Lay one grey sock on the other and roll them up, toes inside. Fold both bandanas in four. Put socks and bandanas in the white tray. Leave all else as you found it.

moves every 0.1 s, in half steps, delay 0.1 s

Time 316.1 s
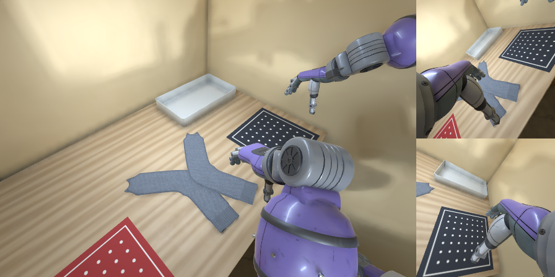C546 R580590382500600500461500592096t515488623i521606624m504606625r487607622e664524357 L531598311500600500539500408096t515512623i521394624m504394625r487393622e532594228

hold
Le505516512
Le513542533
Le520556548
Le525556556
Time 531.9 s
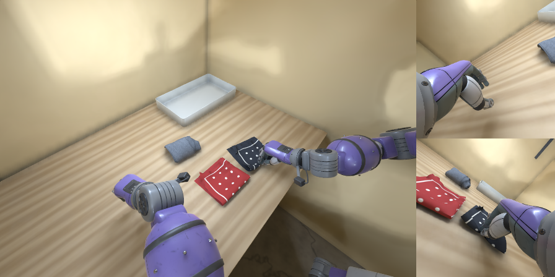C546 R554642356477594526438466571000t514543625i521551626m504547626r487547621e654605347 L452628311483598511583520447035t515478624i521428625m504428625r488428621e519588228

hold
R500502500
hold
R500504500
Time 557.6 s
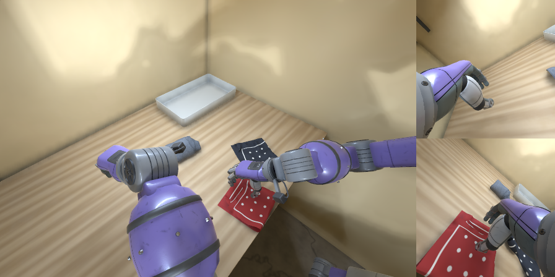C546 R531638324500600500419500558060t515509625i521584625m504584625r487584622e620610337 L449603315478597514581526448035t515478624i521428625m504428625r488428621e515580232

R500532500
R500532500500502498500
R500522500
R500512500500500500500
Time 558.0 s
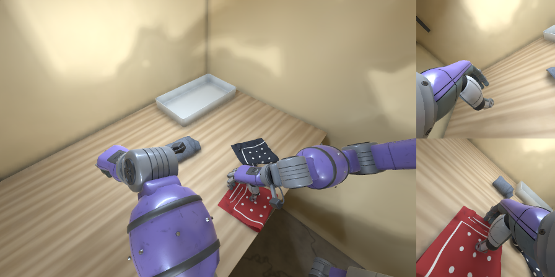C546 R531643324500600500419500559061t514509625i521584625m504584625r487584622e621611336 L449603315478597514581526448035t515478624i521428625m504428625r488428621e515580232

R500510500
hold
R502506500t501501500
Rt501502500
hold
Rt501503500i500498500m500498501r500498500
Rt501505500i500497500m500499500r500494500
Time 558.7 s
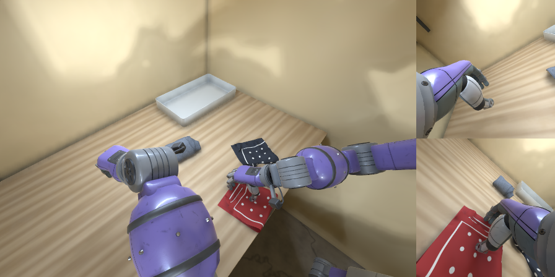C546 R531643324500600500419500558060t514509624i521584625m504584625r487584622e621611336 L449603315478597514581526448035t515478624i521428625m504428625r488428621e515580232

Rt501515499i499491500m500496500
Rt502525497i499487499m500493499r500496500
R500504500t502527495i500486498m500491499r500496500
R500504500t501517497i500490498m500491499r500493500
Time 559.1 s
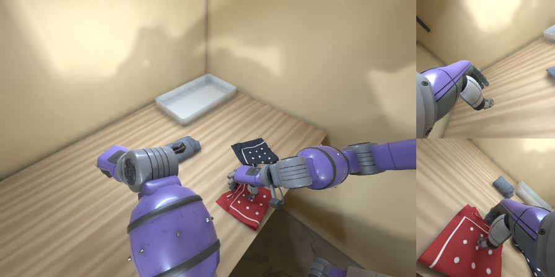C546 R531643324500600500419500559028t516530622i521570624m504577624r487578622e621611336 L449603315478597514581526448035t515478624i521428625m504428625r488428621e515580232

R500504500t500505499i500494499m500493500r500492500
R502504498t500495502i500500501m500498501r500496500
Rt499487503i500507502m500503501r500503500
Rt499483503i500511502m500505501r500506500
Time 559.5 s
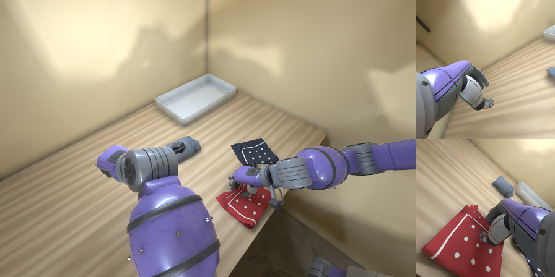C546 R531644324500600500419500559023t516532622i521567624m504572624r487572622e621611336 L449603315478597514581526448035t515478624i521428625m504428625r488428621e515580232

Rt499484502i500511501m500505501r500505500
Rt499485502i501509501
Rt500487501i501506500
R502506500t500489501
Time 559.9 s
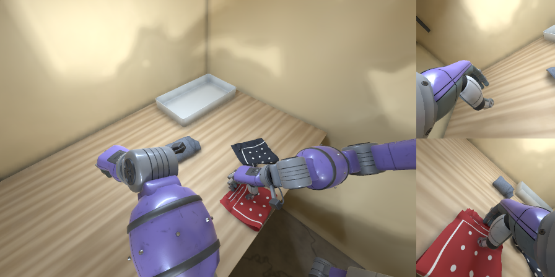C546 R531643324500600500419500559044t515519624i521579626m504577625r487577622e621611336 L449603315478597514581526448035t515478624i521428625m504428625r488428621e515580232

Rt500497501i500497500m500498500r500498500
Rt500506500i499497500m500499500r500496500
Rt501516498i499492499m500497499
R502506500502500500500t502525494i499489498m500494498r500497500
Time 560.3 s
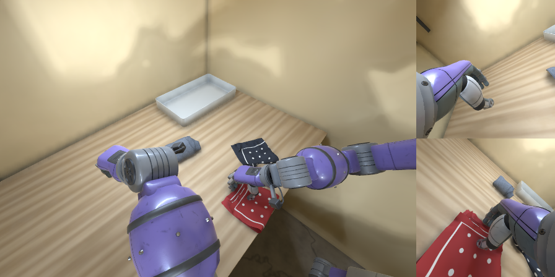C546 R531643324500600500419501558040t515520624i521575625m504575625r487574622e621611336 L449603315478597514581526448035t515478624i521428625m504428625r488428621e515580232

R500504502t502523494i500489498m500494498r500497500
Rt501510498i500495499m500495500r500496500
R500502500t500498502i500499501r500495500
Rt499493503i500502501r500495500
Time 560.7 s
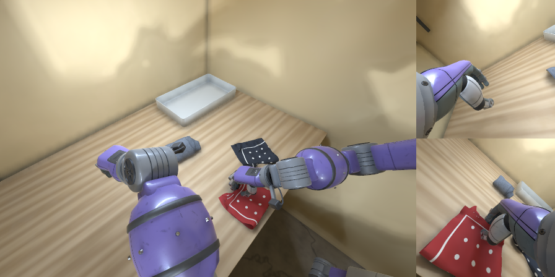C546 R531644324500600501419500559013t516539620i520566624m504568624r487569622e621611336 L449603315478597514581526448035t515478624i521428625m504428625r488428621e515580232

Rt499494503m500499501r500496500
Rt499495502m500499501r500497500
Rt499495502
Ri500501501r500498500
Rt499495501
hold
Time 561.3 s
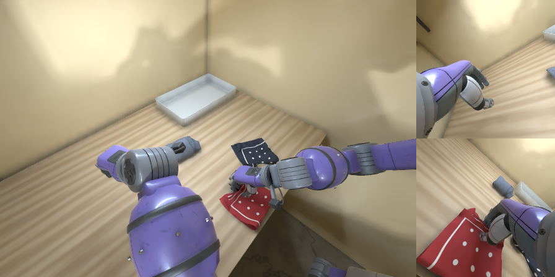C546 R531643324500600501419499559019t515533623i520568625m504567625r487563622e621611336 L449603315478597514581526448035t515478624i521428625m504428625r488428621e515580232

Rm500499500r500499500
Rt500496501
hold
R507504495
R513504489500502500500
R515504485500504500500t500496501
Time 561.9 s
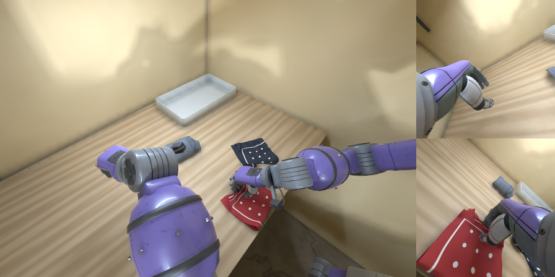C546 R532643323500600501419499559019t515533623i520568625m504566625r487563622e622611335 L449603315478597514581525448035t515478624i521428625m504428625r488428621e515580232

R517504485498506498500
R518506483
R517506485500504500500
R517506485500504500500
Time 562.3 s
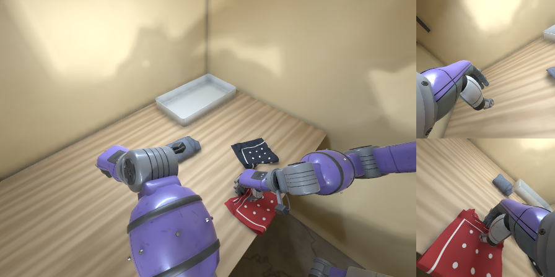C546 R536643320500600500421500562020t515532623i520568625m504566625r487563622e623613334 L449603315478597514581526448035t515478624i521428625m504428625r488428621e515580232

R517506485500504498500
R513506487500504498500
hold
hold
